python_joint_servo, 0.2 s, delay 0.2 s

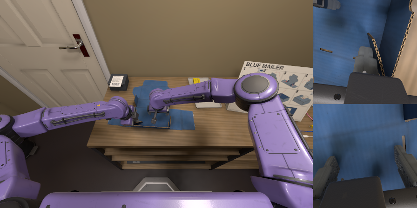R joints 103 11 57 91 -75 -67 104, 527 -12 18, 27 -2 -96, -7 -100 0, 93. L joints 83 53 81 121 -90 -74 -3, 457 115 42, 24 -23 -94, -96 7 -26, 0. Torso joints 674. Base. Head 0 52. Camera 122 0 624, 62 0 -79, 0 -100 0
right.servo_j([1.801, 0.194, 0.987, 1.585, -1.305, -1.172, 1.807])
right.gripper.move(0.093)
left.servo_j([1.457, 0.924, 1.411, 2.112, -1.566, -1.283, -0.051])
left.gripper.move(0.000)
torso.move(0.674)
base.move(0.000, 0.000, 0.000)
head.move(-0.001, 0.907)

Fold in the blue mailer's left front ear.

right.servo_j([1.782, 0.190, 0.981, 1.572, -1.317, -1.158, 1.798])
left.servo_j([1.444, 0.931, 1.407, 2.129, -1.581, -1.248, -0.054])
